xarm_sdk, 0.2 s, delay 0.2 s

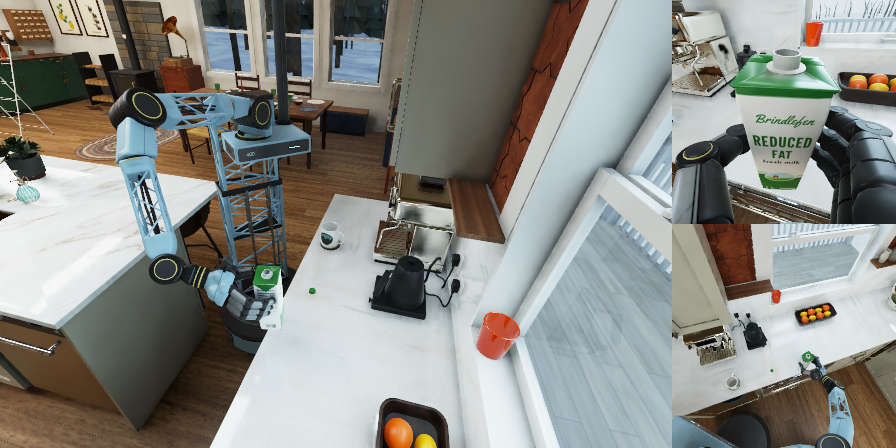R 775 -234 210, 46 81 -36, 85 -52 -9, 62, tips 0 -45 176, 30 40 178, 0 40 178, -30 40 178. Camera 1398 -421 897, -69 46 -56, 53 85 4
arm.set_servo_cartesian([774.7, -234.0, 210.4, -166.1, -68.4, 45.8])
arm.set_gripper_position(347)
arm.move_thumb(0.0, -45.3, 175.6)
arm.move_index(30.3, 39.9, 177.7)
arm.move_middle(0.0, 40.1, 177.7)
arm.move_ring(-30.3, 40.3, 177.8)

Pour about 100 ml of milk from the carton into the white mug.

arm.set_servo_cartesian([704.9, -163.4, 234.7, -157.2, -67.5, 45.4])
arm.set_gripper_position(266)
arm.move_thumb(0.0, -20.9, 169.9)
arm.move_index(30.3, 26.2, 174.9)
arm.move_middle(0.0, 25.4, 174.8)
arm.move_ring(-30.3, 25.6, 175.0)
